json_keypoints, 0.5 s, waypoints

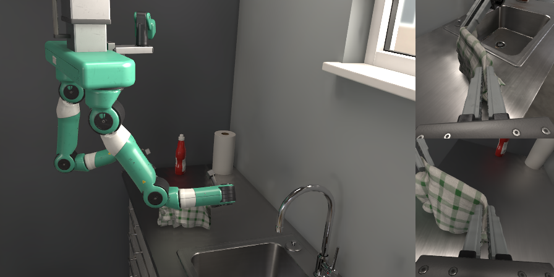R 391 -183 161, 18 86 -48, 98 -15 11, 8. L 278 -70 163, 44 -77 -46, -86 -51 4, 6. Base. Camera -408 -1464 927, 50 80 -33, 86 -51 6
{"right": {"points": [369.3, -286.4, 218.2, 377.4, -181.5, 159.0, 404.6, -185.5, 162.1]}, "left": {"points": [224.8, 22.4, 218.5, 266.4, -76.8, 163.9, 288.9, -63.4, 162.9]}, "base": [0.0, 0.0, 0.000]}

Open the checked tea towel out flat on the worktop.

{"right": {"points": [372.0, -290.2, 219.7, 384.8, -185.9, 160.4, 409.7, -190.4, 163.4]}, "left": {"points": [220.8, 25.3, 218.9, 261.5, -73.8, 163.4, 282.9, -61.4, 162.4]}}
